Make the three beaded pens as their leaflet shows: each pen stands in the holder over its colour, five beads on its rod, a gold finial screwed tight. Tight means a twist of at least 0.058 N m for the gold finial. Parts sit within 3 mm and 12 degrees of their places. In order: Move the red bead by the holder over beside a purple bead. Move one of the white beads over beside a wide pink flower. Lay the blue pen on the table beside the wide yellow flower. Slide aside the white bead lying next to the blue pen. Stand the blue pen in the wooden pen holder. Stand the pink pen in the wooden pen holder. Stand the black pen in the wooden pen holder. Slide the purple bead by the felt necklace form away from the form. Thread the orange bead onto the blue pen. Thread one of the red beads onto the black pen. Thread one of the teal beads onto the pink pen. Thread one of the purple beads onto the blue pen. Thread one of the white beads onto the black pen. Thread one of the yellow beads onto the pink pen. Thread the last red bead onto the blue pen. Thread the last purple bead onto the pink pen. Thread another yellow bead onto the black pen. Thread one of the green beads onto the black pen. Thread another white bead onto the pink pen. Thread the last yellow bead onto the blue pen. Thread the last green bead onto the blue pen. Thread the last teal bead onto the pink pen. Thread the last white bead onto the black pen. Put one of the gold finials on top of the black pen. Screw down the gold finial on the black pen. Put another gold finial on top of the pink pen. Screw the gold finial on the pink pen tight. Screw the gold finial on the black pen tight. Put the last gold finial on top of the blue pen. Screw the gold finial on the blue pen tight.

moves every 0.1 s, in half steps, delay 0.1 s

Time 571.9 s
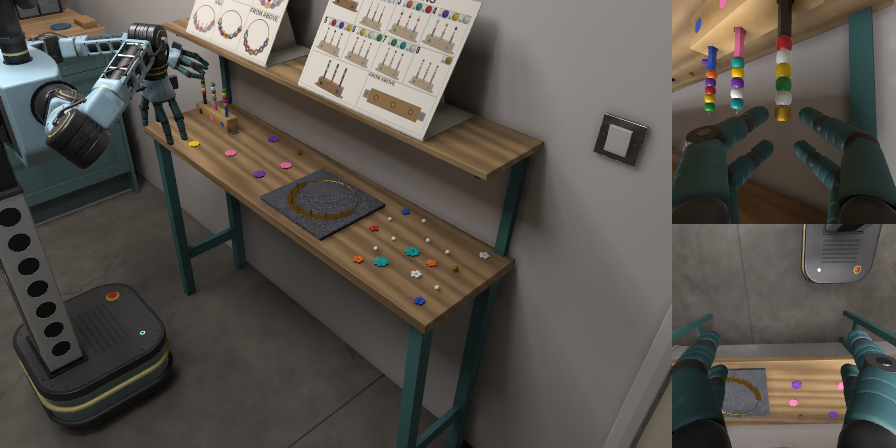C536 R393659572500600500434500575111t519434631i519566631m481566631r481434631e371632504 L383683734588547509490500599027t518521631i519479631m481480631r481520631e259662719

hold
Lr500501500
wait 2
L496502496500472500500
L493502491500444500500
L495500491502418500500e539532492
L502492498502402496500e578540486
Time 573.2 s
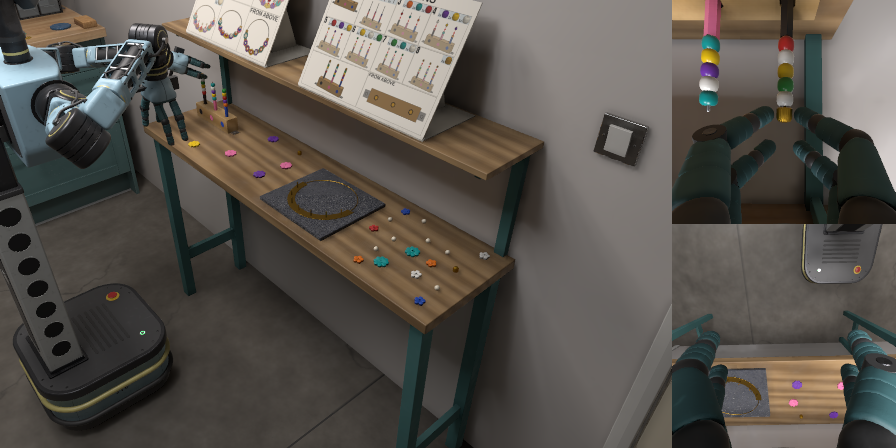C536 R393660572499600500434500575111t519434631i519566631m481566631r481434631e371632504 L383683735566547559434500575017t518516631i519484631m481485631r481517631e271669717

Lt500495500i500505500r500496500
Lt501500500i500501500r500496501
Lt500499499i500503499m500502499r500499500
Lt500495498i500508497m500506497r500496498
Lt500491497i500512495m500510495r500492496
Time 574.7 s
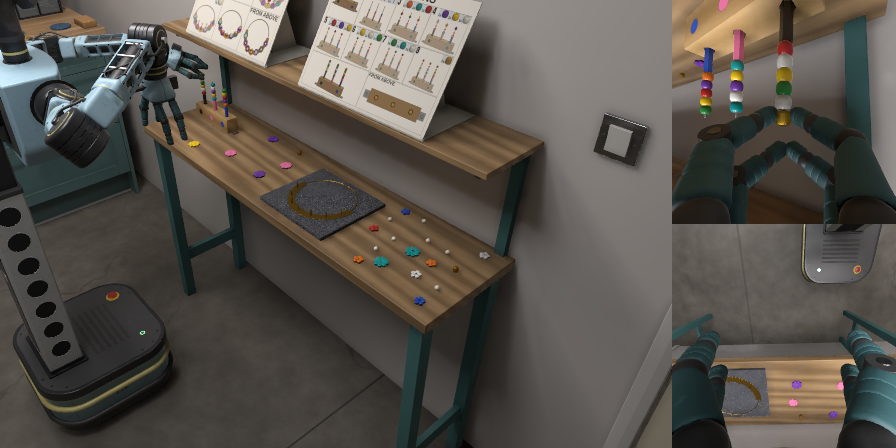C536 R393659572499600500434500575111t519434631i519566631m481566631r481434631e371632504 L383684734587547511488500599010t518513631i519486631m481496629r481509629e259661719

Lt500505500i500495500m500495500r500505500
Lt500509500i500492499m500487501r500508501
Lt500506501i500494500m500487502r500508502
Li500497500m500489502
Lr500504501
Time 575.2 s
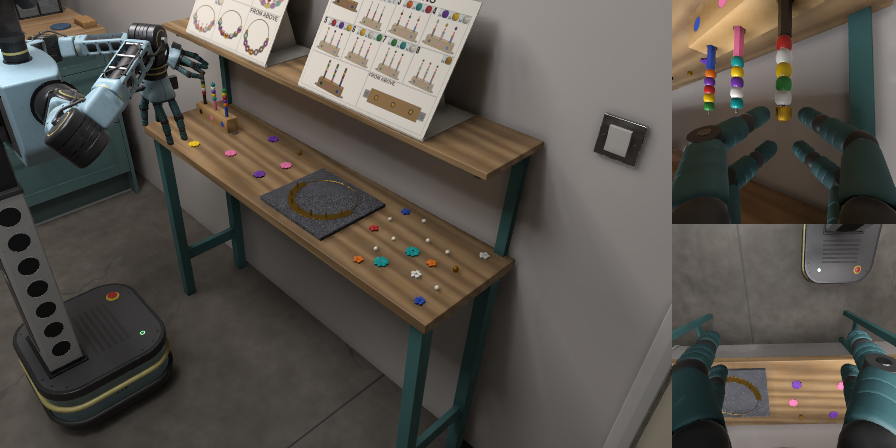C536 R393659572500600500434500575111t519434631i519566631m481566631r481434631e371632504 L383683734588547509489500599026t518521631i519479631m481484630r481517630e258661719

hold
Lt500500499m500498500r500502500
hold
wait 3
L494502495500474502500
L493504491500446504500
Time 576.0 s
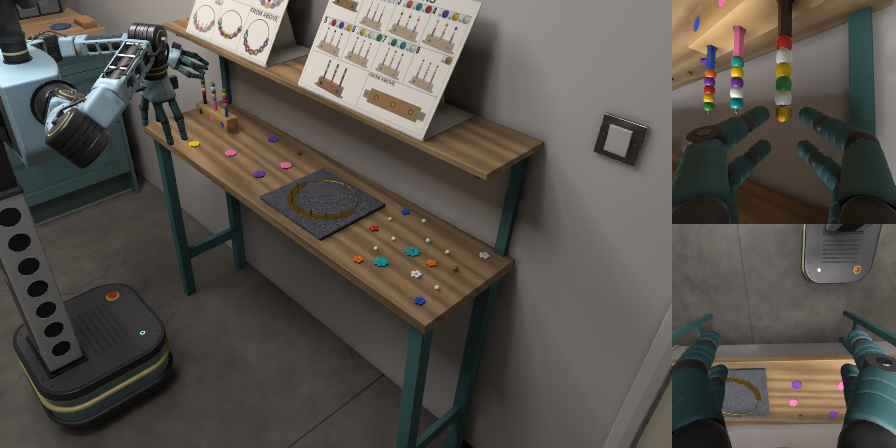C536 R393659572500600500434500575111t519434631i519566631m481566631r481434631e371632504 L383683734588547510489500599026t518521631i519479631m481479631r481521631e258661719

L495500493502420502500e541528494
L500494498502402498500
L504488500503410494500t500496500i500505500m500505500r500495500
L502490500503440494500
L498492500502470496500t500496500i500505500
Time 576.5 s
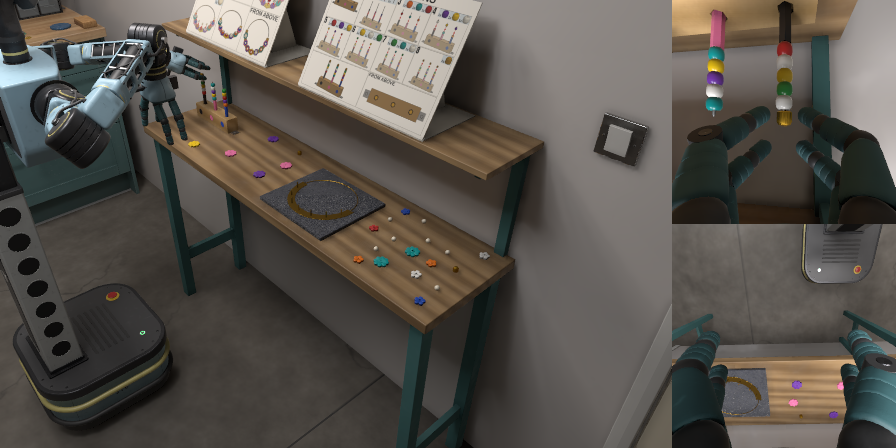C536 R393660572500600500434500575111t519434631i519566631m481566631r481434631e371632504 L382684734568548555437500578020t518518631i519482631m481482631r481518631e270667717

Lt500496500i500505500m500505500r500495500
Lt500496500i500505500m500505500r500496500
L498500500t500496500i500505500r500495500
Lt500496500i500504500m500504500r500496500
Lt500499499i500504498m500503499r500497499
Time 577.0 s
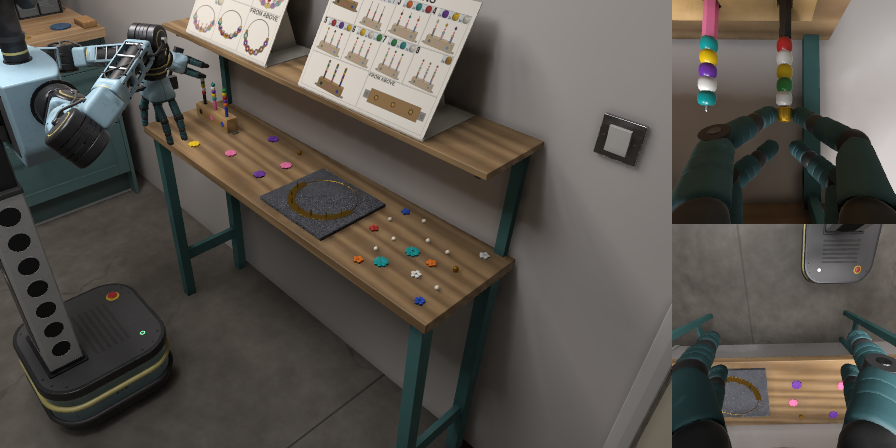C536 R393659572500600500434500575111t519434631i519566631m481566631r481434631e371632504 L382683735566547559433500575011t518514631i519487632m481488631r481512631e271668717

Lt500496498i500509496m500507497r500494497
Lt500493497i500514494m500511495r500490495
L496500500500518500500i500512495m500509496
L494500499500552500500t500491497i500512495m500507497r500493497e436474514
L492502501498580502500
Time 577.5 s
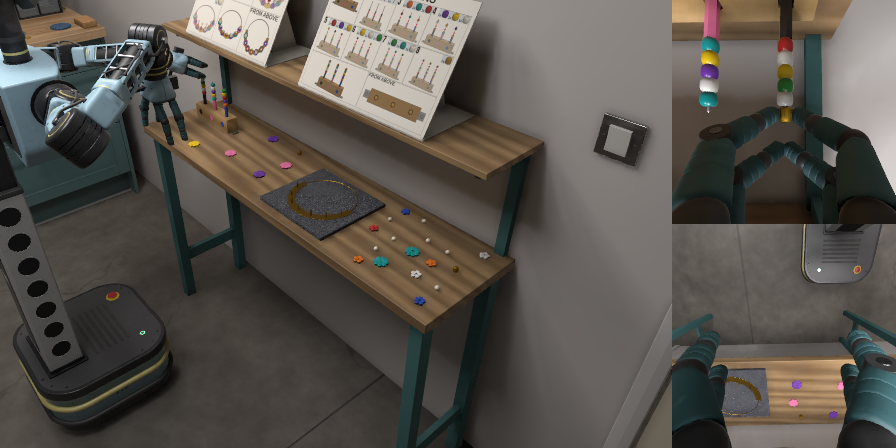C536 R393660572499600500434499575111t519434631i519566631m481566631r481434631e371632504 L383684734571547552441499581009t518513630i519489631m481494628r481506628e268667717

L494500501498590500500
L495496506498586498500t500495498i500509496m500505498r500495498
L499490508499562494500t500501500i500499500m500502499r500498499
L501488506t500505501i500493502m500499500r500501500
L502490504t500507501i500491502m500497500r500503500
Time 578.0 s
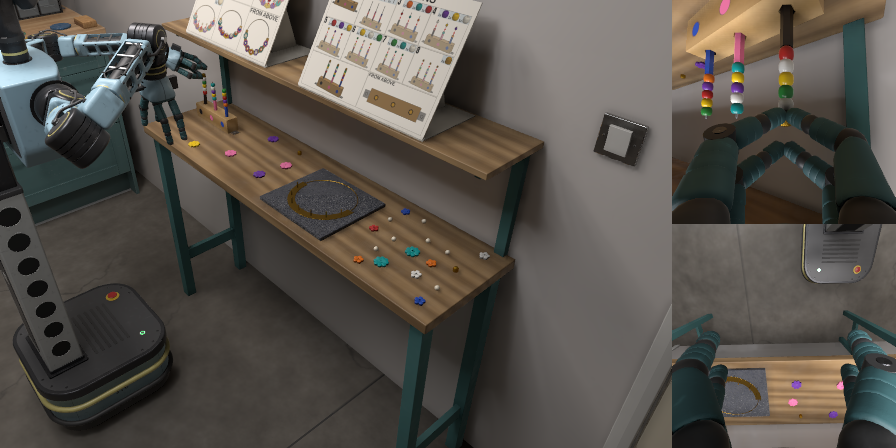C536 R393659572500600500434500575111t519434631i519566631m481566631r481434631e371632504 L382684734587548511488500599003t518511629i519492629m481493629r481507629e258659720

Lt500508501i500491502m500495500r500505500
Lt500510501i500489501m500490501r500509501
Lt500505501i500491501m500490502r500510502
Li500495501m500491502r500508502
Lr500506501
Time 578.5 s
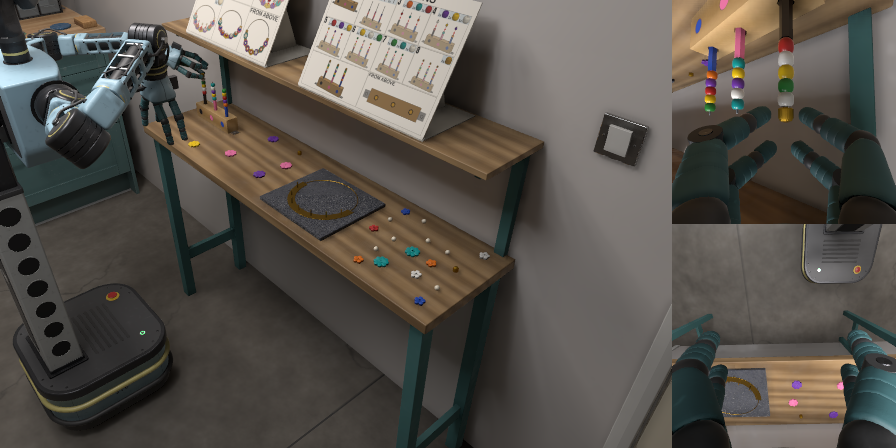C536 R393659572500600500434500575111t519434631i519566631m481566631r481434631e371632504 L383683734588547509490500599026t518521631i519479631m481483630r481517630e258659720

Lr500503501
hold
Lm500499500
Lr500501500
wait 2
L498502498500474500500
L498502496502448500500
L502498496502422500500
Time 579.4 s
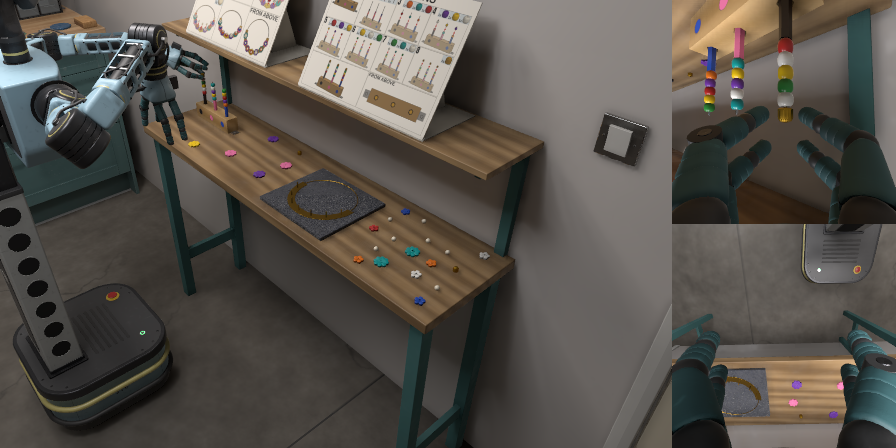C536 R393659572500600500434500575111t519434631i519566631m481566631r481434631e371632504 L382684734587548514483500599026t518521631i519479632m481480631r481521631e259660719

L506494501502406498500e577536490
L506490503503410494500t500495500i500506499m500504500r500495500
L504490500503436494500
L498492500t500495500i500506499m500504500
L496496500t500495500i500505500m500504500r500495500
